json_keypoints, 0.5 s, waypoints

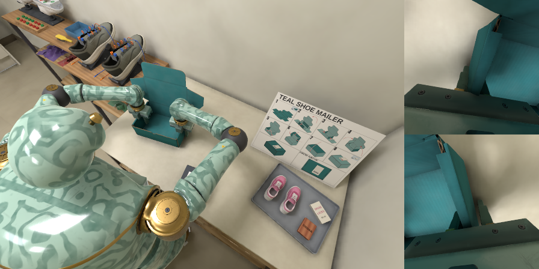R 523 -100 22, 1 1 -100, -2 -100 -1, 29. L 537 132 19, 0 0 -100, -3 -100 0, 14. Base. Camera 69 -334 840, 50 14 -85, 30 -96 1
{"right": {"points": [522.2, -100.8, 142.1, 523.9, -75.7, 22.3, 522.9, -124.3, 22.0]}, "left": {"points": [537.1, 132.0, 139.3, 536.6, 114.4, 19.3, 537.6, 148.9, 19.2]}, "base": [0.0, 0.0, 0.000]}

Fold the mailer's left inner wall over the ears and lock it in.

{"right": {"points": [524.9, -100.9, 140.5, 526.5, -74.9, 20.7, 525.5, -125.2, 20.3]}, "left": {"points": [539.1, 132.1, 137.8, 538.0, 114.8, 17.9, 538.9, 148.0, 17.7]}, "base": [0.0, -0.2, -0.001]}
